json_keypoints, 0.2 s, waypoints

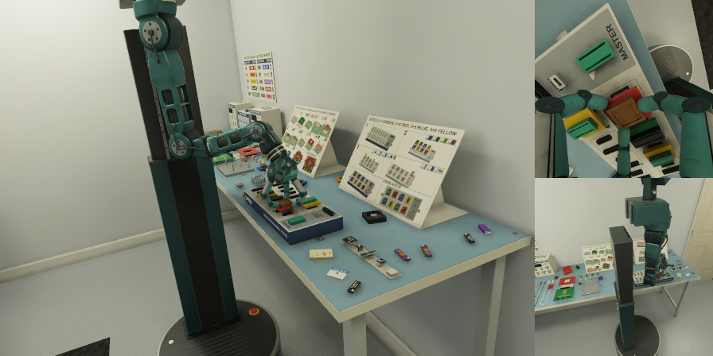R 307 247 71, -1 0 -100, -87 -50 1, 47, tips 0 -34 138, 26 15 136, -28 16 136. Base. Camera 1242 -143 509, -89 32 -32, 37 92 -11
{"arm": {"points": [308.5, 247.5, 191.0, 336.3, 263.8, 70.6, 277.9, 230.3, 71.4], "thumb": [0.0, -33.9, 138.0], "index": [26.0, 15.0, 136.2], "middle": [-27.7, 16.0, 136.4]}, "base": [0.0, 0.0, 0.000]}

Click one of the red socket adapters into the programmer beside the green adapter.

{"arm": {"points": [308.2, 247.3, 187.7, 329.5, 259.9, 67.3, 284.1, 233.8, 68.0], "thumb": [0.0, -29.3, 136.1], "index": [24.9, 13.0, 136.0], "middle": [-24.7, 12.0, 135.4]}}
